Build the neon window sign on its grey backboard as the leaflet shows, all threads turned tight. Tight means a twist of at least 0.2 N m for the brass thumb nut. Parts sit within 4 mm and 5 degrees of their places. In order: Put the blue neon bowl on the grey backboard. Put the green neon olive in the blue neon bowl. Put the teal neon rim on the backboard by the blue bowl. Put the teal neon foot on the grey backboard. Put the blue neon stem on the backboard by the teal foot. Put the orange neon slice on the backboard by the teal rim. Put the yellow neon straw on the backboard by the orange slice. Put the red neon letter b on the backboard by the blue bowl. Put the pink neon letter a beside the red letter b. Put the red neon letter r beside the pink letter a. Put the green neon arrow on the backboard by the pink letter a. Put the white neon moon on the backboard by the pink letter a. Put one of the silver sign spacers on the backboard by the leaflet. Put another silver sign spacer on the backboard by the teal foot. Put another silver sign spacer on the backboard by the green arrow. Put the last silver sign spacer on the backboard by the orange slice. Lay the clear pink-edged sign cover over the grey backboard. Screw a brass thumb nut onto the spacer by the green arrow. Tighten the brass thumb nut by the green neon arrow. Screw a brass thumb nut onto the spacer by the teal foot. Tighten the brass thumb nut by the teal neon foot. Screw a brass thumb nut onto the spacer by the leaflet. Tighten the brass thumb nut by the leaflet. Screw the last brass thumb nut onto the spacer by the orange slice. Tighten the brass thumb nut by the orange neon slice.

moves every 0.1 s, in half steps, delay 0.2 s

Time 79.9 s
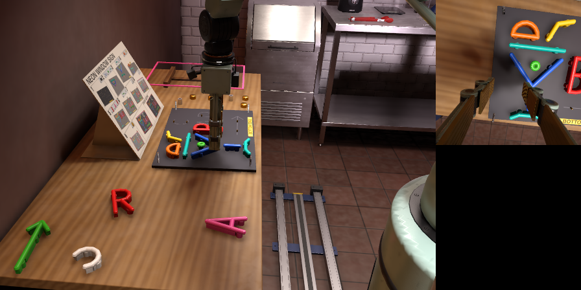C528 R502650530499600503509497600065e524458480

R511500366494504498500
R511500366
R513502366493502499500
R512502367494502498500
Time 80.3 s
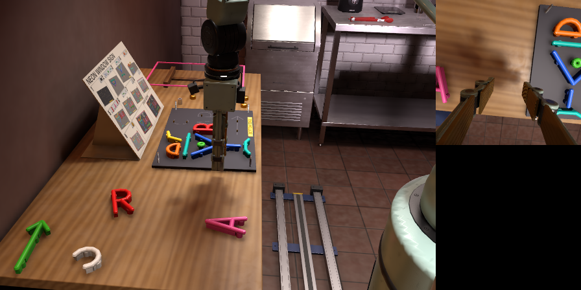C528 R504650504499600503511497599065e520452474

R514502371494502498500
R511508377494502498500
R511520390
R505534415496502499500
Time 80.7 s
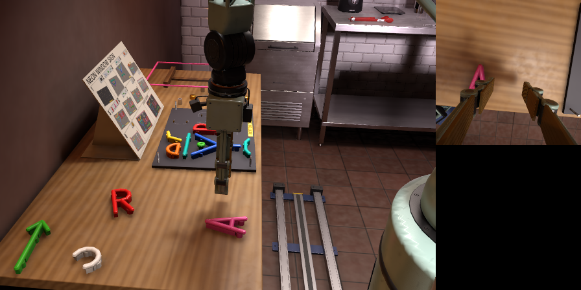C528 R506650476499600502512498599065e512448467

R501544453496502499500
R499538486
R498522499
hold
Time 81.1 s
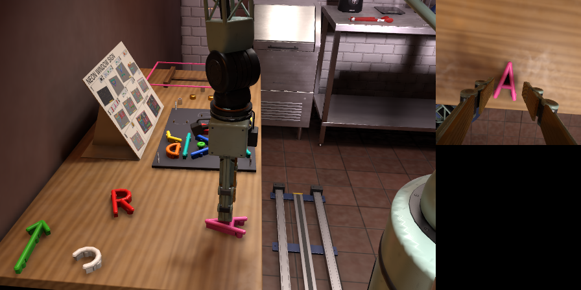C528 R508657458500600501514498599065e502455465

hold
hold
R497514500
R496526502
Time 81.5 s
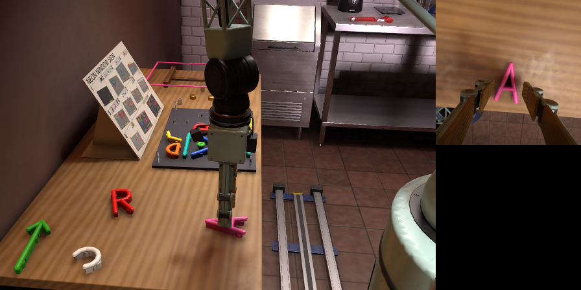C528 R508658458500600500514500599065e502456466

R496536502
R500534500
R501522498
hold
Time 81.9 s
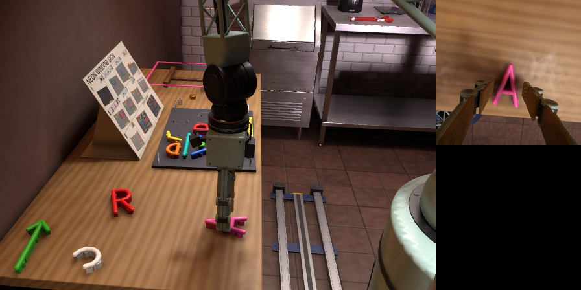C528 R507664458500600500514500599065e500463469

hold
R499500502500500500470
hold
R500500500
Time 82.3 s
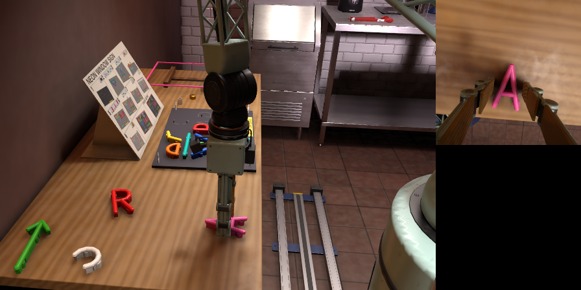C528 R508666458500600500514500599065e499464469

hold
hold
hold
hold
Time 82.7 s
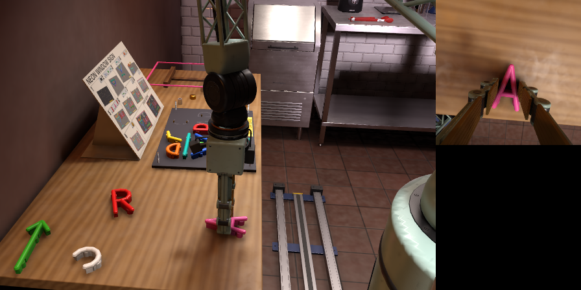C528 R507666458500600500514500599045e499464469

hold
R500484500
R500464500
R500440500
R499426507
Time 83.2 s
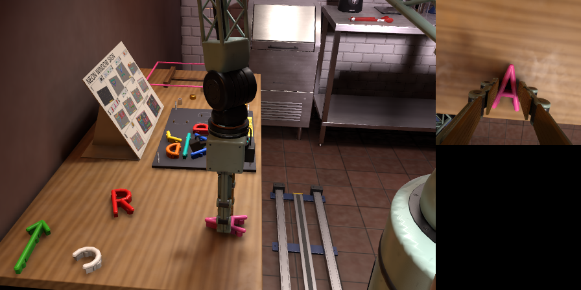C528 R507664458500600500514500599045e500463469

R497432537
R495450573498498499500
R492478604
R489492623500498500500
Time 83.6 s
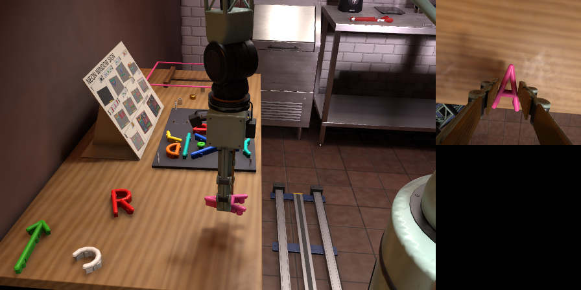C528 R507649466500600500514500599045e509446463

R488500630502498501500
R488502635
R490502637504498501500
R491502635
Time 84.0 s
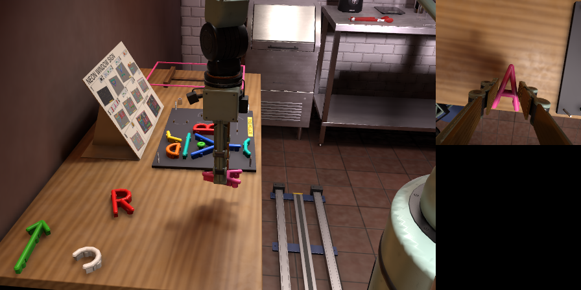C528 R505648489501600497512502599045e516447468

R491502635507496501500
R490500637
R488502635
R488502635506498502500
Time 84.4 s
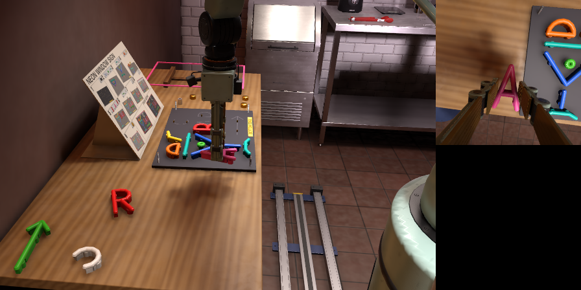C528 R503648518501600497510503599045e522454477

R489504634
R488504635507498501500
R487504634507498501500
R488504635507496501500
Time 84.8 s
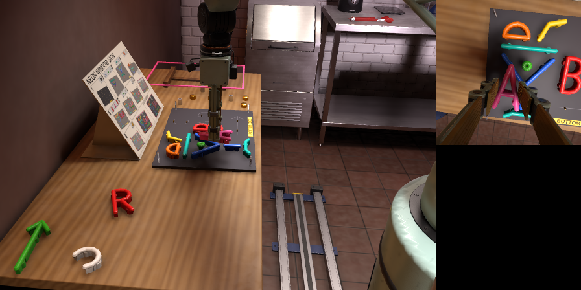C528 R500648550500600497509503600045e527468488

R490504637
R487504634506498502500
R486504626507498501500
R489506616507498501500
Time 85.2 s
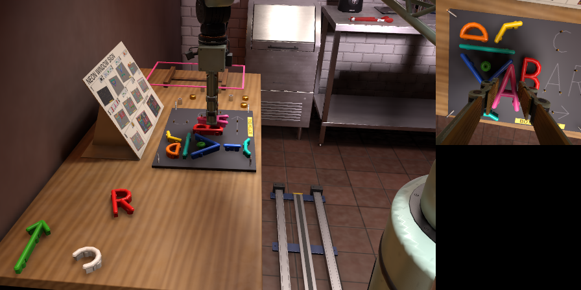C528 R498648575501600497507503600045e529482494

R490516603509498502500
R489532591
R490548566
R495554533
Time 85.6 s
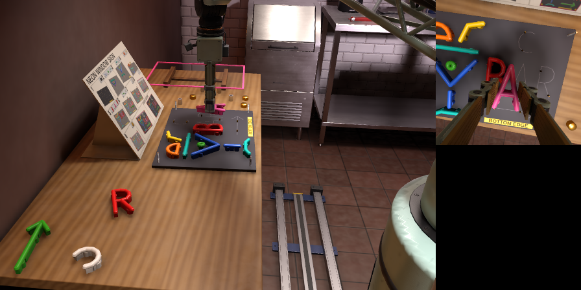C528 R496650600501600497505503600045e531512503

R496546510
R497528500
R498512499
hold
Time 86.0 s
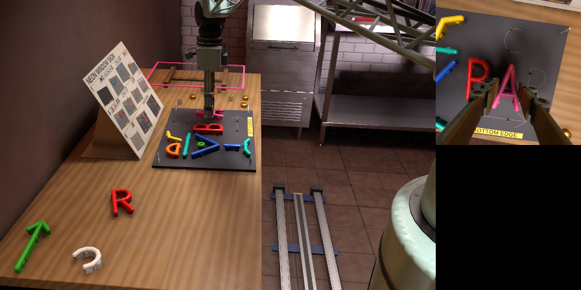C528 R496658605500600499505501600045e531523505

hold
hold
R498502499
hold
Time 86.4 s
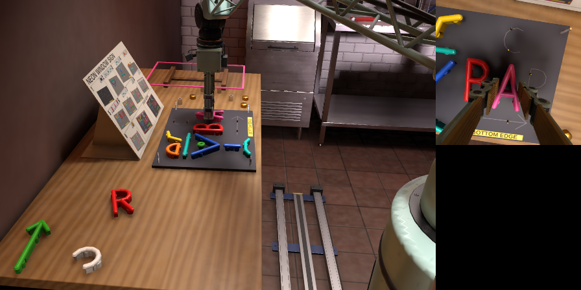C528 R496659604500600500505500600045e531522505

hold
R500502500
hold
hold
hold
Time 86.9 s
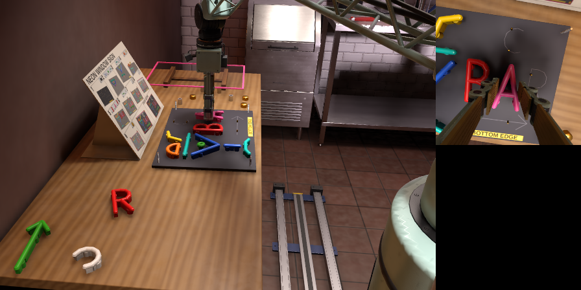C528 R495659604500600500505500600045e531522505

R500502500
R500506500
R501510498
R500510500
R500510500
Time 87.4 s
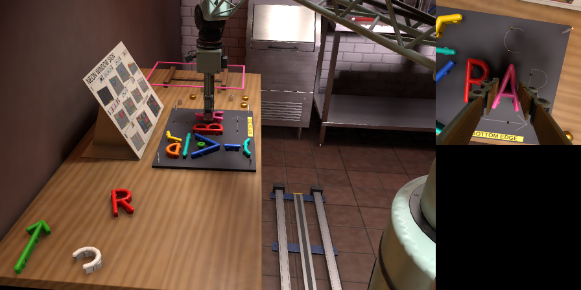C528 R495660604500600500505500600045e531523505

R500512500
R500510500
R500508500
R500506500
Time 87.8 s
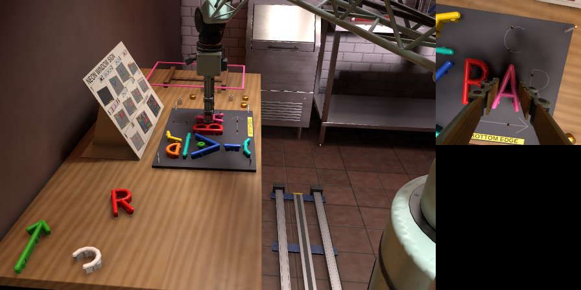C528 R496663604500600500505500600045e531525505

R500504500
hold
hold
R500504500500500500510
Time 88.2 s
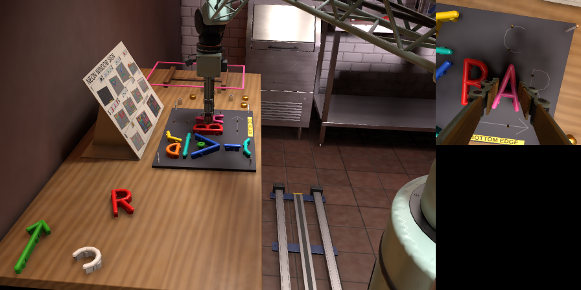C528 R496663604500600500505500600044e531526505

R500504500500500500509
hold
hold
hold
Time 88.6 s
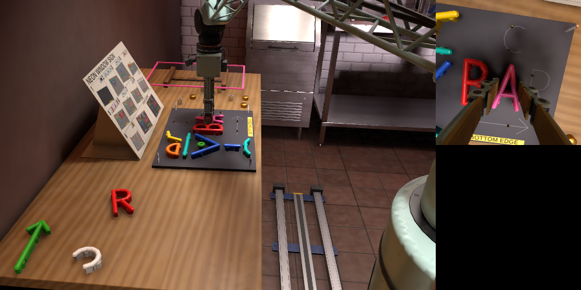C528 R496663604500600500505500600048e531526505

R500498500
hold
hold
R500492500
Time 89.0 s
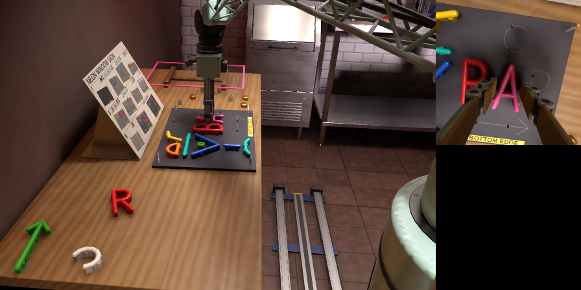C528 R496664604500600500505500600054e531526505

R500480500
R501458496
R502438489
R506438468500498500496
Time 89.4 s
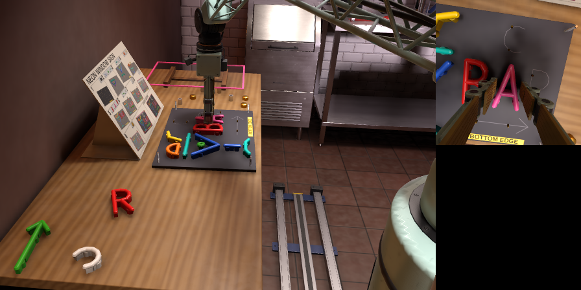C528 R496662604500600500505500600054e531524505

R511460438
R517484414497498500494
R520492398
R524494388496498499497
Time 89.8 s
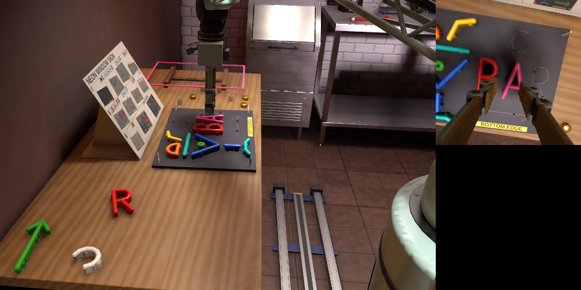C528 R497651597500600501505499600050e531504502

R524496381496496499500
R526498376494496498497
R527500375
R526500376494498498497
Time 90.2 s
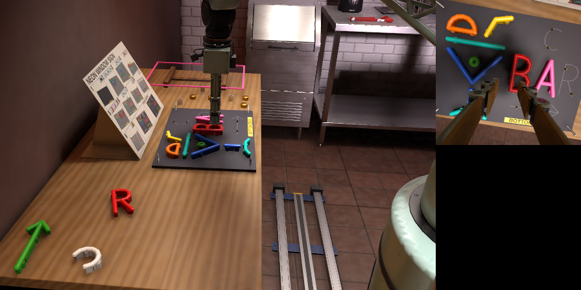C528 R501650574499600502503498600044e531481495

R526500376494496498500
R526500376494496498497
R522502384
R520502395493498499500
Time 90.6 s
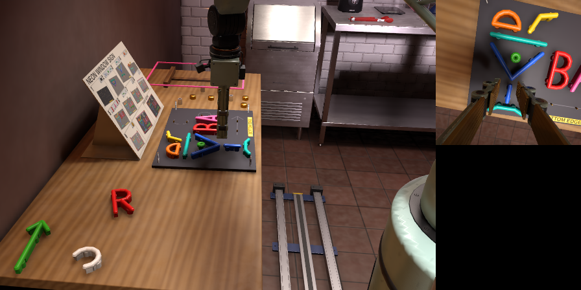C528 R507650548499600503501497600038e531465487

R517500419
R513502445494498498500
R505502473
R500502494494500498500
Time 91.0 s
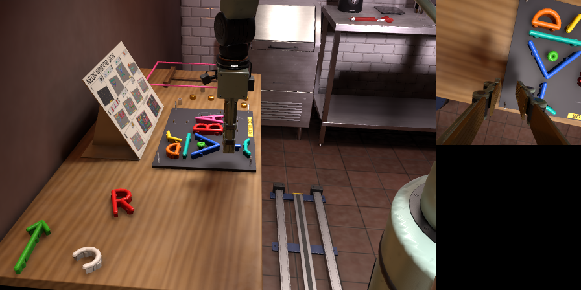C528 R511650526499600503499497600035e530456482

hold
hold
hold
R500500500
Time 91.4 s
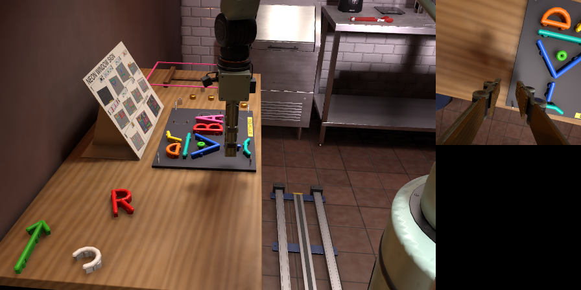C528 R512650522500600500499500600035e529456481

hold
R502498501
hold
hold
hold
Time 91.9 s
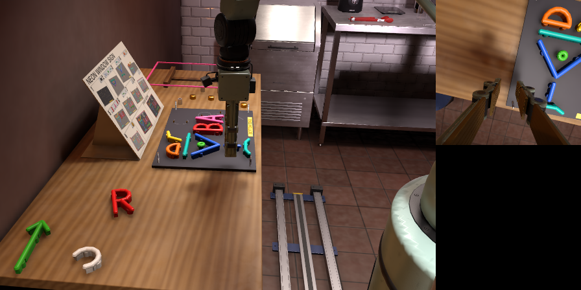C528 R512650522500600500499500600035e530456481

B502499502
B505496509
B510491519
B516485531
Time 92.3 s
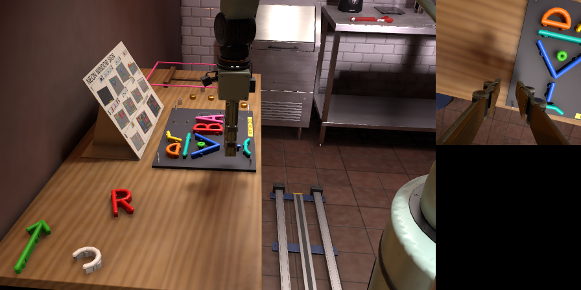C528 R511649522500600500498500600035e529456481

B522479542
B527474551
B530468559
B532462567
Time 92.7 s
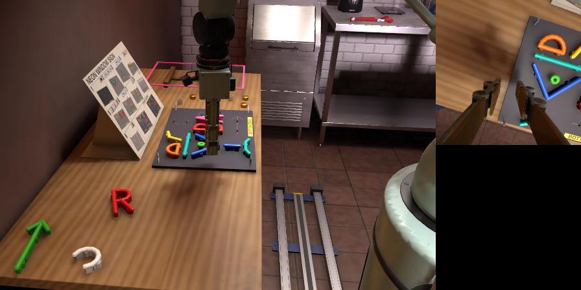C528 R492649524500600500486500599035e514456486

B534458573
B534453578
B532449580
B530446581
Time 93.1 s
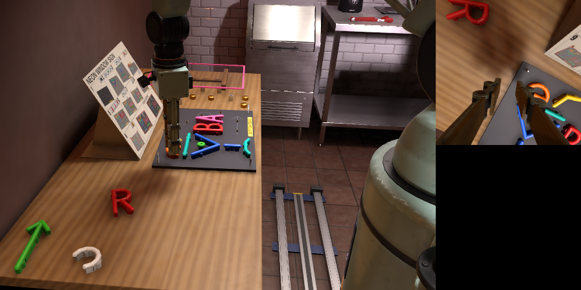C528 R465650523501600500469500595035e497456489

B527444580
B523444579
B518446575
B513450570
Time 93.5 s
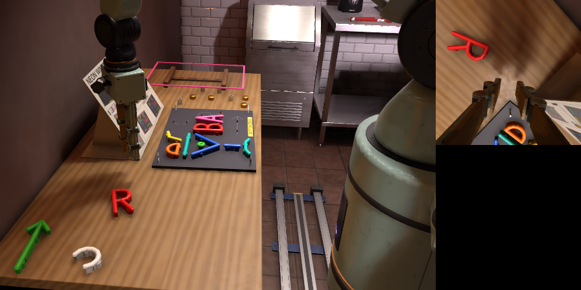C528 R434650514501600500445500583035e471456488

R501500498 B510455564
B507461556
B504467547
B502473538
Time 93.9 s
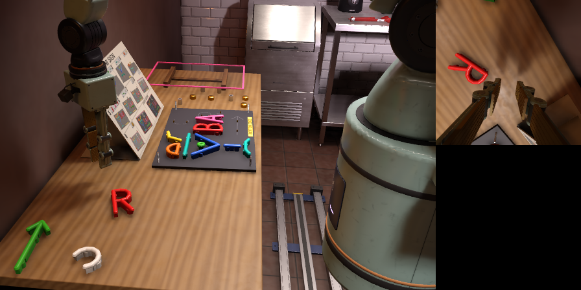C528 R420650502501600500431500573035e462456484

B501481526
B500489515
hold
hold
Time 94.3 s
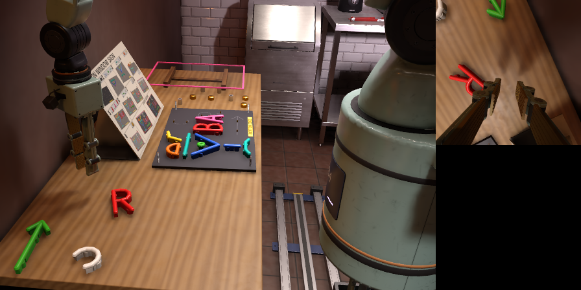C528 R414650494501600501424500565035e456456480

hold
hold
hold
hold
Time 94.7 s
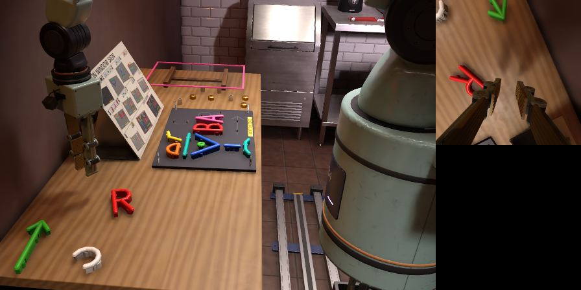C528 R414650494500600500424500565035e456456480

R504500498500510500500
R510502495500524500505
R518504492500544500500
R526504488500562500510
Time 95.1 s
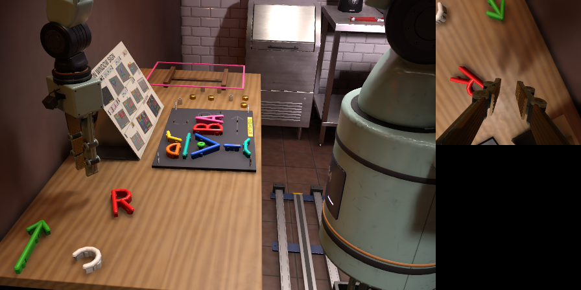C528 R415650494500600500429500571035e456456480

R530504487500572500500
R530504487500576500505
R532506485498580499500
R532506485500580500505
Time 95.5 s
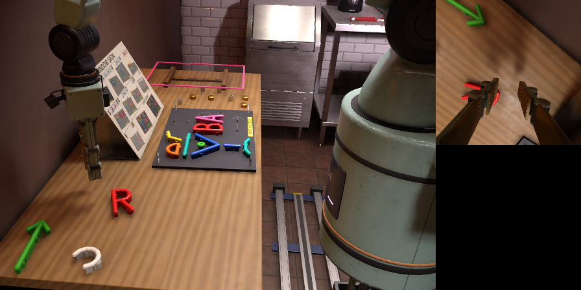C528 R421651491500600500473500596050e457454480

R533506484501580498500
R533504484498578499505
R532504485498578499500
R532506488498578499505
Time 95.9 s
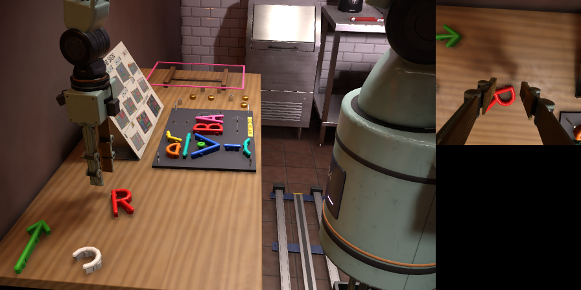C528 R428652488500600500532500595061e457453478

R532506485498580499500
R532506485498580499504
R532508485501576498500
R527514487501570498500
